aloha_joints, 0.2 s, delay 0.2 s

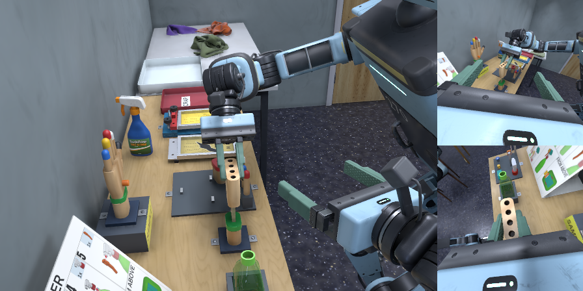R joints 103 16 -65 93 -93 64 -23, 523 101 181, -1 74 -67, 100 1 0, 25. L joints 37 40 35 125 -61 78 -40, 414 308 305, 40 -91 -8, -91 -40 -6, 110. Torso joints 292. Base. Camera 575 744 636, -4 -86 -51, -100 7 -5
[0.645, 0.694, 0.603, 2.186, -1.066, 1.363, -0.695, 1.00, 1.799, 0.279, -1.138, 1.619, -1.621, 1.118, -0.399, 0.23, 0.292, 0.000, 0.000, 0.000]

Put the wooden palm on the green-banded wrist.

[0.644, 0.694, 0.604, 2.186, -1.066, 1.363, -0.695, 1.00, 1.766, 0.284, -1.153, 1.614, -1.639, 1.093, -0.422, 0.19, 0.292, 0.000, 0.000, 0.000]
